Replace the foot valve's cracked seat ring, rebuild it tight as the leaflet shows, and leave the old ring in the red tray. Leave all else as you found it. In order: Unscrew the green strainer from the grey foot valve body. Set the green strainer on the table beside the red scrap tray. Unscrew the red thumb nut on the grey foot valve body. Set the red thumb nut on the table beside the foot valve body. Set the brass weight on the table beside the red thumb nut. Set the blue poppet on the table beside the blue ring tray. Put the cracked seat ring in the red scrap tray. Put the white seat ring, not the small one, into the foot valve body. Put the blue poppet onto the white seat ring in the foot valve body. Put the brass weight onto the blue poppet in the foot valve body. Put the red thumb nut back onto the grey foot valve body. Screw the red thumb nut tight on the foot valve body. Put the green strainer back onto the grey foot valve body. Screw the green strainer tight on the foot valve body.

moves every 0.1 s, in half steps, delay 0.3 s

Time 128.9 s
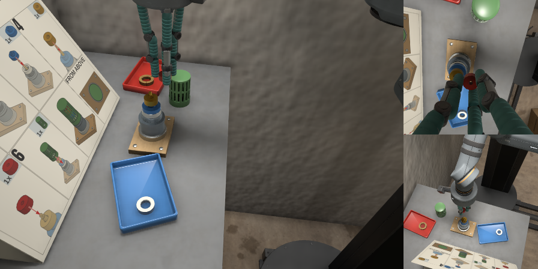C544 R486577368501600500565499576023e525462360

hold
R500500500
hold
hold
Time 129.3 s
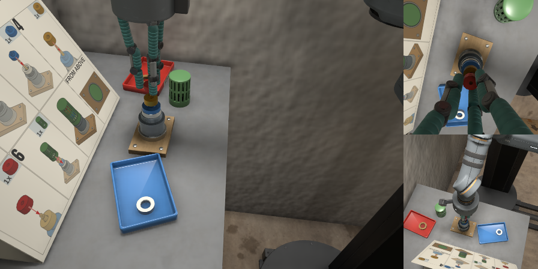C544 R482580367500600500555500584023e522465360

R500504500
R500506500
R500510500
R500512500
R500512500
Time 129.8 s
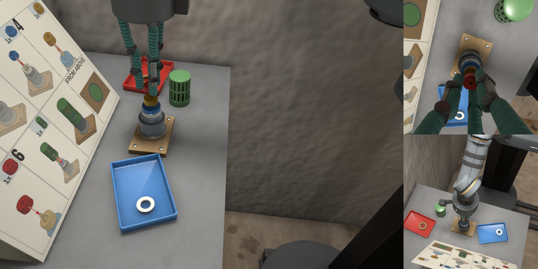C544 R482581367500600500555500584023e522465360

R500510500
hold
hold
R500506500500544500500
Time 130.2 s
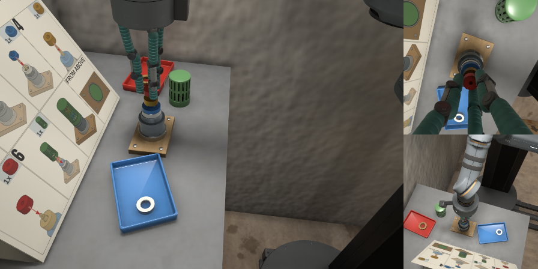C544 R482583367500600500555500584023e521466360

R500506500500590500500
R500506500500608500500
R500506500500610500500
R500506500500610500500
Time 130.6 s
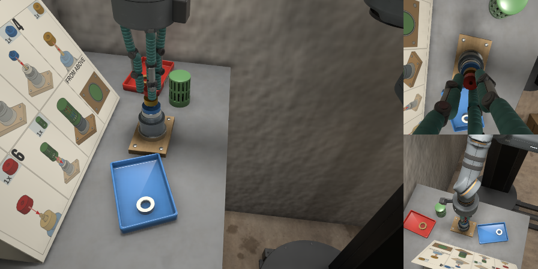C544 R482583367500600500578500562023e520466359

R502506500500612500500
R502506500500610500500
R502506500498610500500
R502506500498610500500
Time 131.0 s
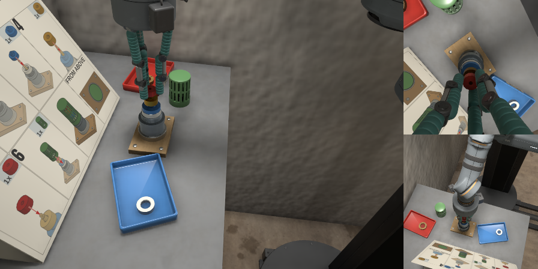C544 R482583367500600500599500485023e519465358

R502506500500610500500
R502506500500612500500
R502506500498612500500
R502506500498610500500
